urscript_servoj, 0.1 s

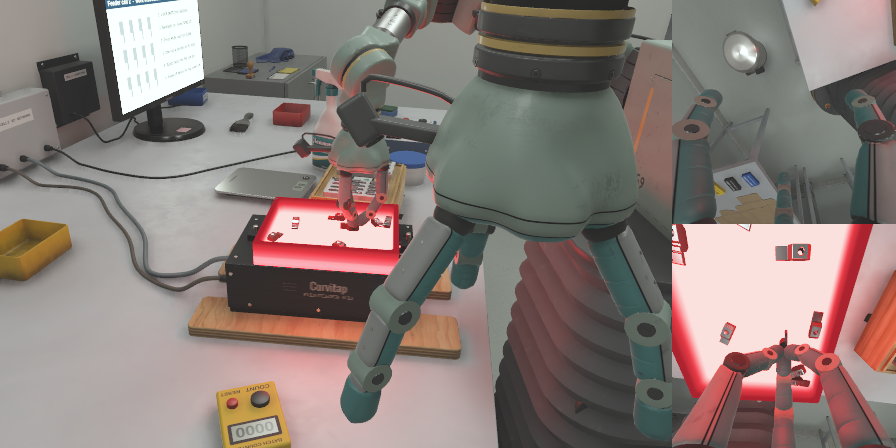R joints 116 31 -122 107 -96 79 -16, 474 -155 142, 0 0 -100, -49 -87 0, 0, tips 0 -8 147, 7 5 147, -6 3 147. L joints 135 65 -110 105 -117 135 -100, 398 390 326, 0 0 -100, 0 -100 0, 142, tips 0 82 147, 71 -41 147, -71 -41 147. Torso joints 311. Base. Camera 477 626 517, 4 -89 -45, -100 -5 2
servoj([2.0164, 0.5413, -2.1349, 1.8745, -1.6697, 1.3743, -0.2841]) # right
rq_move(255) # right
set_thumb([0.000, -0.008, 0.147]) # right
set_index([0.007, 0.005, 0.147]) # right
set_middle([-0.006, 0.003, 0.147]) # right
servoj([2.3628, 1.1363, -1.9207, 1.8273, -2.0367, 2.3492, -1.7532]) # left
rq_move(0) # left
set_thumb([0.000, 0.082, 0.147]) # left
set_index([0.071, -0.041, 0.147]) # left
set_middle([-0.071, -0.041, 0.147]) # left
set_torso([0.311])
set_base([0.000, 0.000, 0.0000])

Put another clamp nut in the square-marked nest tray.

servoj([2.0137, 0.5398, -2.1353, 1.8731, -1.6703, 1.3729, -0.2830]) # right
set_thumb([0.000, 0.003, 0.141]) # right
set_index([-0.008, -0.005, 0.137]) # right
set_middle([0.008, -0.005, 0.137]) # right
set_base([0.000, 0.000, -0.0002])
